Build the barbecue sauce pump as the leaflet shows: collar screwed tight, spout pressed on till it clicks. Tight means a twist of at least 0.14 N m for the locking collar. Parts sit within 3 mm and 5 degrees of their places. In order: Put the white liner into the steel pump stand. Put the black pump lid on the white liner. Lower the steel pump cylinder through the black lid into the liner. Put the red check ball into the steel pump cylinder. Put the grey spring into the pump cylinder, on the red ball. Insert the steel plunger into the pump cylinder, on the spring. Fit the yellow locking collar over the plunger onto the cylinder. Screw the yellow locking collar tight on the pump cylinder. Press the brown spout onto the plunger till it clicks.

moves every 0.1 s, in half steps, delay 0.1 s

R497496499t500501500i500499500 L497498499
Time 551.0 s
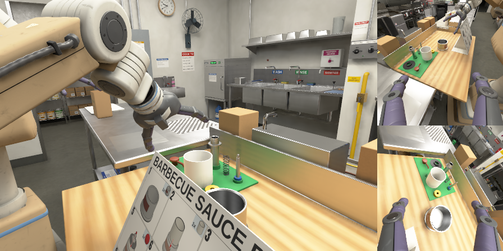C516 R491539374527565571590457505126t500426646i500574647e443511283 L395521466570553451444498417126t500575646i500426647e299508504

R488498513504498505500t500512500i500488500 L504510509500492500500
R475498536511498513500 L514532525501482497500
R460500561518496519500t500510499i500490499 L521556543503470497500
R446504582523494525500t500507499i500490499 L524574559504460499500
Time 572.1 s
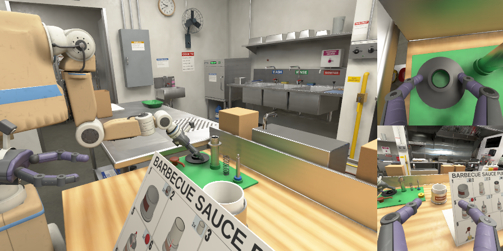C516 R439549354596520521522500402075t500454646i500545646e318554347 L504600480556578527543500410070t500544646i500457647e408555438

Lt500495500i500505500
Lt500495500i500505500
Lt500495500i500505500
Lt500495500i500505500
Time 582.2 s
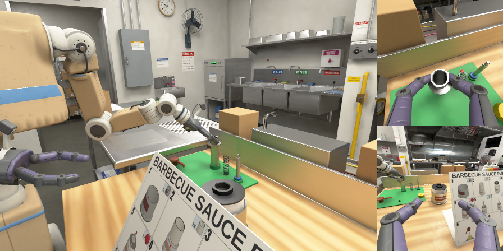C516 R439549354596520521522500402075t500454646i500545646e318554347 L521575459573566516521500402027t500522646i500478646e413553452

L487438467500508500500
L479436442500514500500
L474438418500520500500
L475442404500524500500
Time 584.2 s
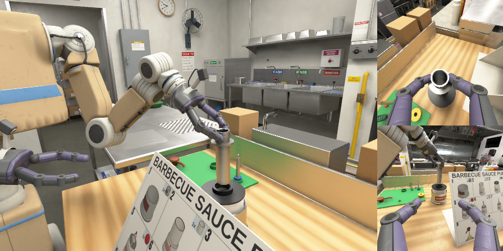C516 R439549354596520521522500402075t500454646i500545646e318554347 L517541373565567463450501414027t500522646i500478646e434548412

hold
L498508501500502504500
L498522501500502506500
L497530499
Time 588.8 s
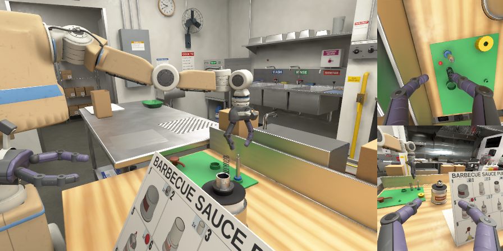C516 R439549354596520521522500402075t500454646i500545646e318554347 L543574440500600500409500459047t500532646i500469646e478510443

hold
R496496501 L496500500
Re510514498 L494510500e503512501
Re514526497 L494520500e501526502
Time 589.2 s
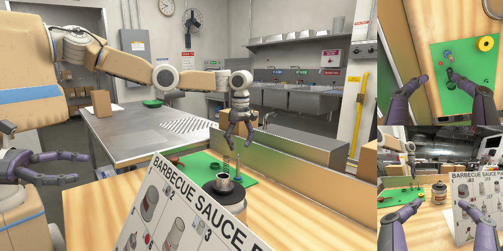C516 R439549354596520521522500402075t500454646i500545646e318554347 L543575440500600500409500459047t500532646i500469646e478511443

R497496499e516530498 L494526500e502532499
Re516528498 L496524500e502528499
R498496501e514524497 L496520500e502524499
R496498501e510516498 L496512500e502516499
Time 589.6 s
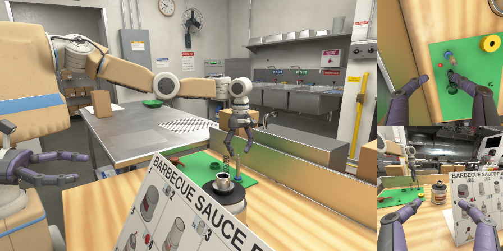C516 R439549354596521521522500402075t500454646i500545646e320560346 L543581440500600500409500459047t500532646i500469646e478517443

Le500506500
L493498498
hold
L494496500
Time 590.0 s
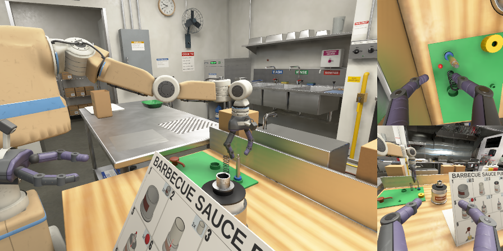C516 R439549354596520521522500402075t500454646i500545646e321562346 L543583440500600500409500459047t500532646i500469646e478520443

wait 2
R497508499e504510500 L494506500e499516498
R497524499e504526500 L494522500e494542491
R496536501e504538499 L496536500e493560488
R496536501e504540499 L496536500e492560486
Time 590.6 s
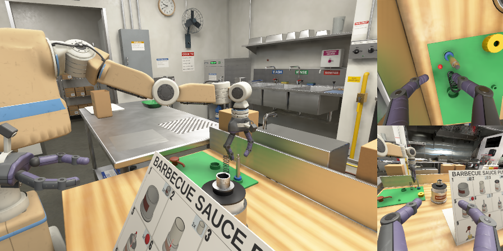C516 R439552354596520521522500402075t500454646i500545646e321565346 L543586440500600500409500459047t500532646i500469646e477524442

R497526499e504530500 L496526500e493548488
R497510499e504514500 Le494526491
R496500501
hold
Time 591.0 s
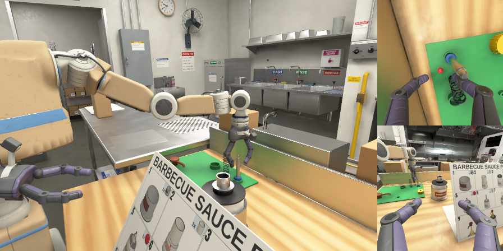C516 R439558354596520521522500402075t500454646i500545646e321571346 L543592440500600499409500459047t500532646i500469646e475535439

hold
hold
L494506500t500495500i500505500
L494516500
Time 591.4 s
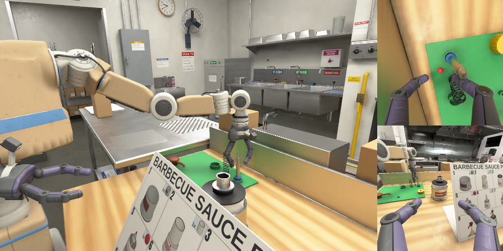C516 R439558354596520521522500402075t500454646i500545646e321571346 L543592440500600500409500459046t500532646i500469646e475534439

L494522500t500495500i500505500
L494520502t500495500i500505500
L494520502t500497499i500504499
L494520502t500491497i500513496
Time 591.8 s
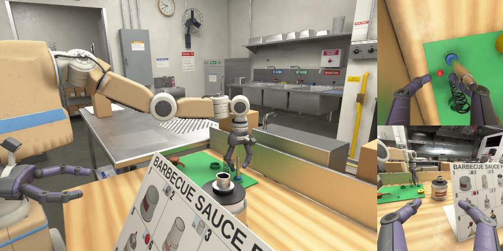C516 R439558354596520521522500402075t500454646i500545646e321571346 L543597440500600500409500459035t500526646i500474646e475535440

L494520500t500497499i500504499
L496516500t500492498i500512497
L494508500t500504502i500495502
L496500500501498497500
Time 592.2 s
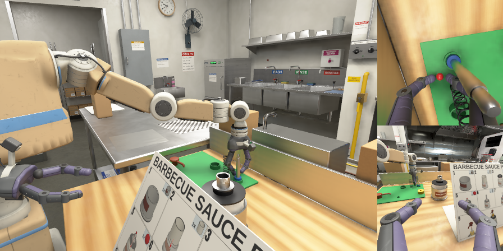C516 R439558354596520521522500402075t500454646i500545646e321571346 L542602440500600500409500459016t500518644i500485644e475535440

hold
L494496500500500500500
hold
hold
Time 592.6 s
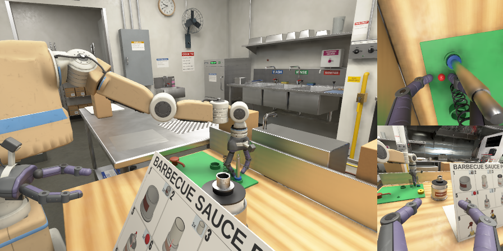C516 R439558354596520521522500402075t500454646i500545646e321571346 L542602440500600500409500458029t500523646i500478646e475535440

hold
hold
L495494498
hold
L493494498
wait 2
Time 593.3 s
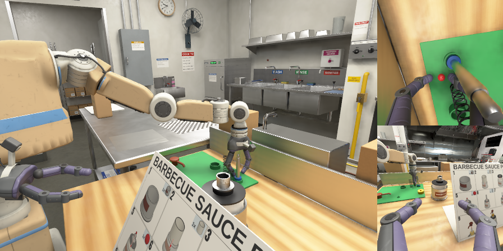C516 R439558354596520521522500402075t500454646i500545646e321571346 L542602440500600500409500458029t500523646i500478646e475535440

hold
L494496500t500495500i500504501
L492498501
Lt500495500i500504500
L494496500t500495500i500506500
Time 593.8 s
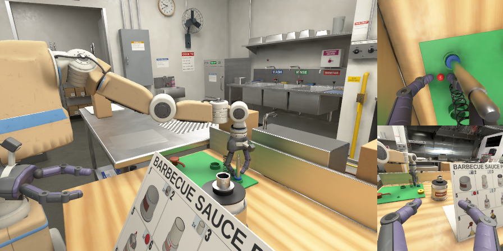C516 R439558354596520521522500402075t500454646i500545646e321571346 L542602440500600500409500458023t500520646i500480647e474536440

Lt500495500i500506500
Lt500495500i500505500
Lt500495500i500506500
Lt500497498i500506497
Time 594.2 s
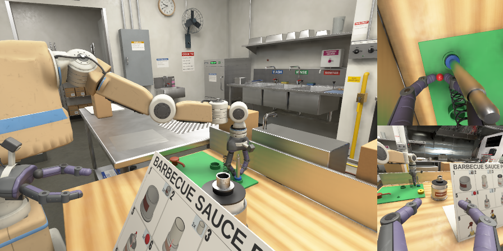C516 R439558354596520521522500402075t500454646i500545646e321571346 L542602440500600500409500458013t500515646i500485647e474537440

Lt500493496i500513494
Lt500490495i500517492
hold
Lt500489496
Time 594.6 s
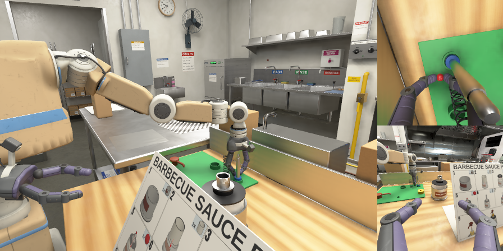C516 R439558354596520521522500402075t500454646i500545646e321571346 L542602440500600500409500458011t500514646i500487646e474537440

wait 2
L496494500
L496490500
Re500490500 L496486500e501488497
Re496482500 L494482500e501482497
Re494478500 L494476500e501476497
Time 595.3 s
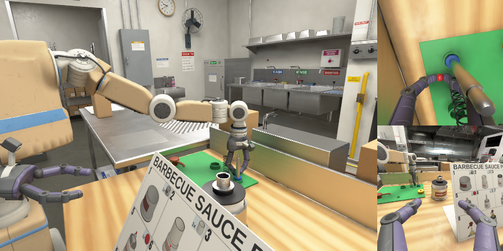C516 R439558354596520521522500402075t500454646i500545646e321571346 L542601440500600500409500458010t500514646i500487646e474536439

R496500500e494476502 L494474500e502474499
Re494474502 L496470500e502468499
Re494470502 L496466500e502464499
Re494466500 L496460500e501460497
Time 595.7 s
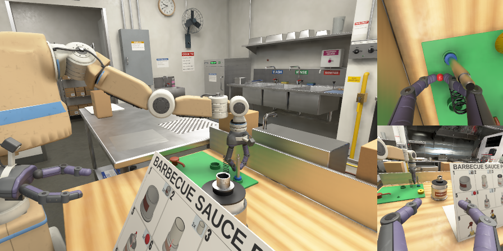C516 R439558354596520521522500402075t500454646i500545646e319566347 L542596440500600500409500458010t500514646i500487646e474531439

Re494460500 L496456500e501456497
Re496460500 L493456498e502456499
R498498501e498460501 L494454500e502456499
Re498460501 L496452500e502456499
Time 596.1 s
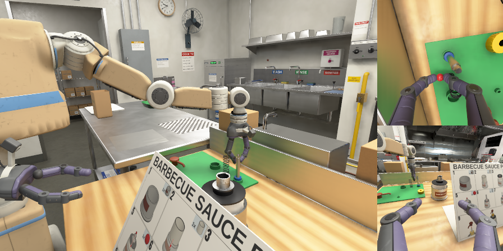C516 R439558354596520521522500402075t500454646i500545646e316558347 L542588440500600500409500458010t500514646i500487646e473523439

Re500460500 L496452500e501456497
Re499460498 L496452500e501456497
Re501458497 L496450500e502456499
Re504460499 L494452500e502456499
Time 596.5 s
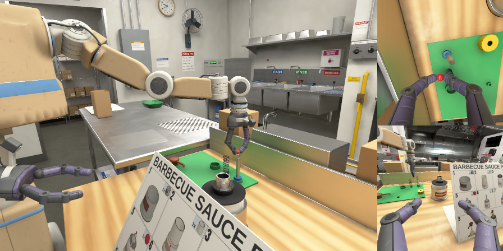C516 R439558354596520521522500402075t500454646i500545646e316549347 L542580440500600500409500458010t500514646i500487646e473515438

Re504458499 L494454502e502456499
Re506458498 L496454501e502454499
Re507460495 L496458500e504456499
Re509458494 L496460500e504454499
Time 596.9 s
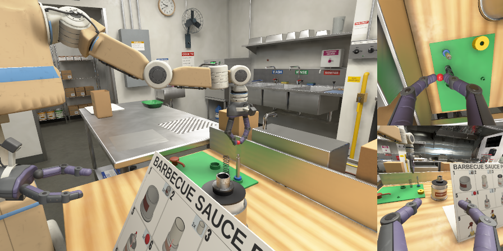C516 R439558354596520521522500402075t500454646i500545646e316541346 L542570440500600500409500458010t500514646i500487646e473506438

Re509458496 L494464500e504454499
Re511460496 L494468500e502458499
Re509468496 L494472500e502466499
Re507478497 L496476500e504474499
